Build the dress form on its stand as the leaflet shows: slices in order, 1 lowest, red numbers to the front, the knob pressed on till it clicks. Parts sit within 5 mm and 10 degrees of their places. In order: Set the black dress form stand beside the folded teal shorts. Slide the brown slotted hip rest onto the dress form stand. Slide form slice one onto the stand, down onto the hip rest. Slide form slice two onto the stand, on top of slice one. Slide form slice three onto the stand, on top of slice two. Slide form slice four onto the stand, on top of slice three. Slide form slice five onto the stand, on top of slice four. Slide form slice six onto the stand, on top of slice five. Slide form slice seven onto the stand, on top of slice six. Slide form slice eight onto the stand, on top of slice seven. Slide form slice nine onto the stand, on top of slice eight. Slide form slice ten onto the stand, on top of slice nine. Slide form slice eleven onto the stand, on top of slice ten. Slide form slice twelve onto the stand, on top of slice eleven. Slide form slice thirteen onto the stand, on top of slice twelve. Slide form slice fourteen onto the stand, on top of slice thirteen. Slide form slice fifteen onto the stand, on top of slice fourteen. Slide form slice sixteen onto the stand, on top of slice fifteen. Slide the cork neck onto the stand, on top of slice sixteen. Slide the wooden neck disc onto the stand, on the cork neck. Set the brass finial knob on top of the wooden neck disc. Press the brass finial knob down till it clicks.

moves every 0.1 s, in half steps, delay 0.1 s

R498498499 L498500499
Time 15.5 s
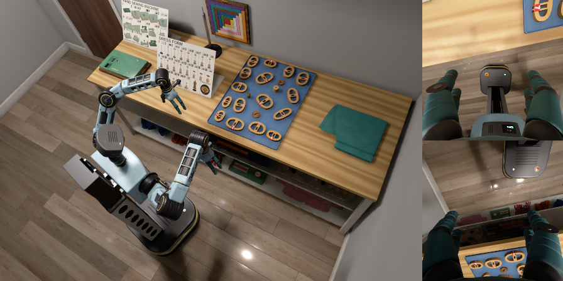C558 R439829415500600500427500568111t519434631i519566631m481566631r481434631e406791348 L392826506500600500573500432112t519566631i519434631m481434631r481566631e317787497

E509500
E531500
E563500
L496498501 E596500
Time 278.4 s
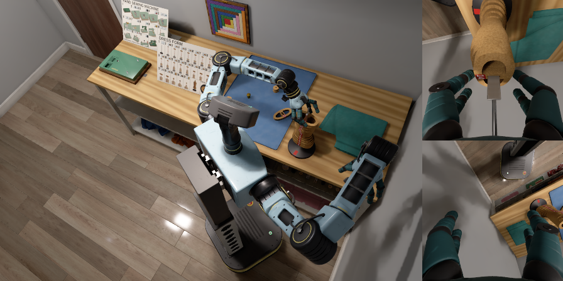C558 R580753347500600500451500587111t519434631i519566631m481566631r481434631e529715293 L560802449545580460568498573061t519541632i519463631m481454631r481546631e467762507

L423474573500496500500
L417488589500488500500m500501500
L423508595500476500500
L443536589501466502500
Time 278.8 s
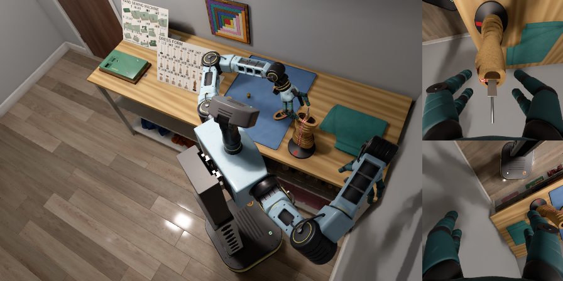C558 R580753347500600500451500587111t519434631i519566631m481566631r481434631e529715293 L550798459546580461566498575070t519543632i519457631m481456631r481544631e453762509

L463556576499458503500
L482572564499454503500
L492578555498452501500
L496580550500452500500
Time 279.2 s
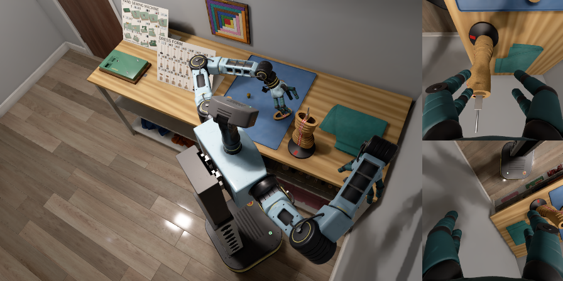C558 R580752347500600500451500587111t519434631i519566631m481566631r481434631e529715293 L543806473553580471549499587071t519543632i519456631m481456631r481544631e440764508

L498580549500450500500
L498580549501450502500
L498580549500450500500e503508501
L500580548500450500500
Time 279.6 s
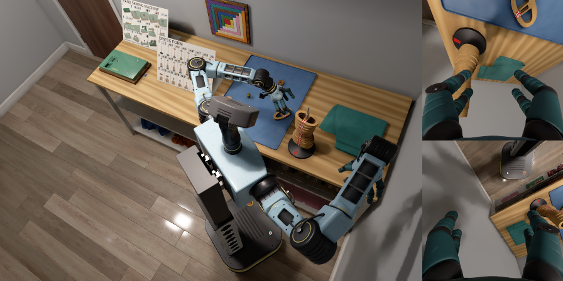C558 R580752347500600500451500587111t519434631i519566631m481566631r481434631e529715293 L543819481558580486524499597071t519543632i519456631m481456631r481544631e437767507

L500580548500450500500
L500580548501452502500
L500582548501452502500
L501580547500450500500
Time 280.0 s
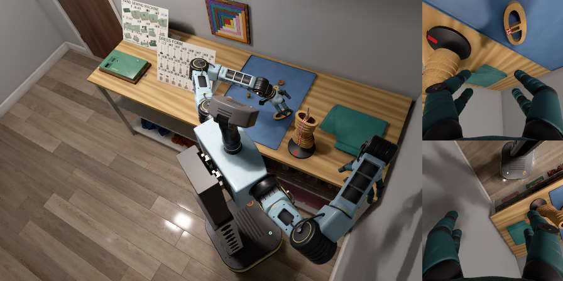C558 R580753347500600500451500587111t519434631i519566631m481566631r481434631e529715293 L543832490559581502497500600071t519543632i519456631m481456631r481544631e438769508

L500580548500450500500
L497582552500454500500
L495582551500460500500
L491572546500470500500
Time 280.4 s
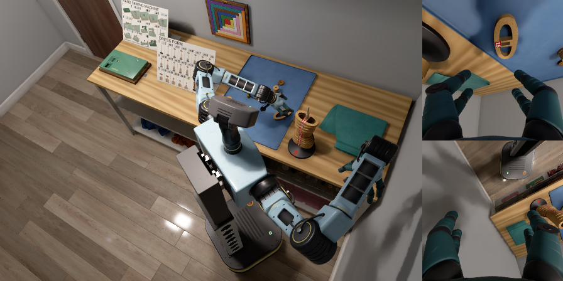C558 R580752347500600500451500587111t519434631i519566631m481566631r481434631e529715293 L543845498556581517471500596071t519543632i519456631m481456631r481544631e443773508

L490554537502480499500
L491532523502488499500
hold
hold
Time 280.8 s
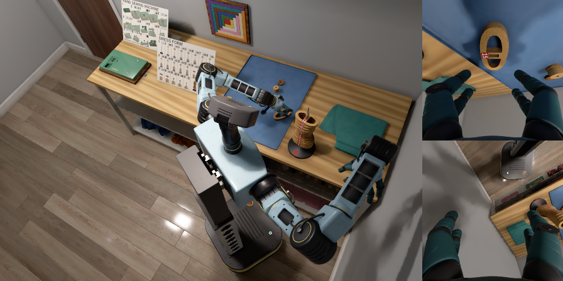C558 R580753347500600500451500587111t519434631i519566631m481566631r481434631e529715293 L542855505554581525458500591071t519543632i519456631m481456631r481544631e445777507

L498500501
hold
hold
L502516499499500503500t500498500i500505500m500505500r500495500
L502532499499502503500t500487499i500521498m500521498r500479498
